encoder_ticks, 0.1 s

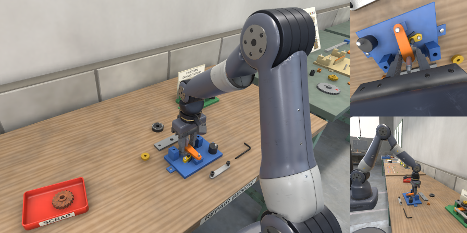R joints 10 36 94 0 51 -11, 482 -76 44, 0 0 -100, -2 100 0, 37. Torso joints 484. Base. Camera 14 365 641, 63 -51 -59, -60 -80 5
2164,2453,3112,2045,2629,1920,37,484,0,0,2048

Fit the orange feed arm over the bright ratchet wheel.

2163,2454,3112,2045,2629,1921,40,484,0,0,2048
